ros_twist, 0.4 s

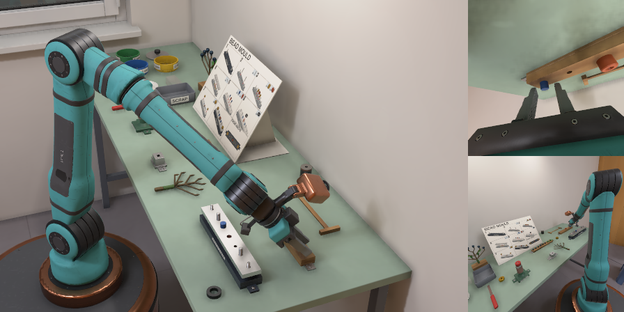R 629 -444 43, 67 -15 -73, 22 98 0, 34. Camera 130 -1571 1050, 23 82 -52, 97 -26 1

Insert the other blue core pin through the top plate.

twist: {linear: {x: 0.000, y: 0.000, z: 0.000}, angular: {x: 0.00, y: 0.00, z: 0.00}}
gripper: {position: 0.034}
